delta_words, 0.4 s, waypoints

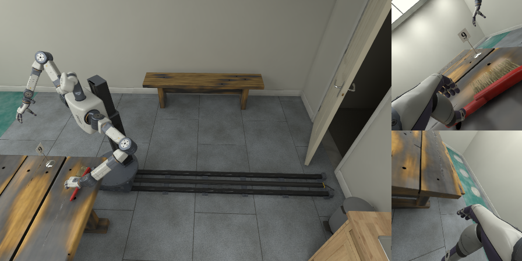R -1423 1352 1515, 0 100 0, -67 0 -74, 96, tips 15 -12 123, 21 106 124, 4 106 125, -13 107 122, -28 104 102. L -852 1451 920, -37 93 8, 91 37 -20, 40, tips 15 -21 124, 21 -74 125, 4 -77 125, -12 -78 122, -27 -79 109. Base. Camera 1523, -1 71 71, 100 1 0

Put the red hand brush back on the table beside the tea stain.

R right 0 L left 1 down 24 away 1 open 5t500504501i500498501m500501500r500500500l500499500 B500500500
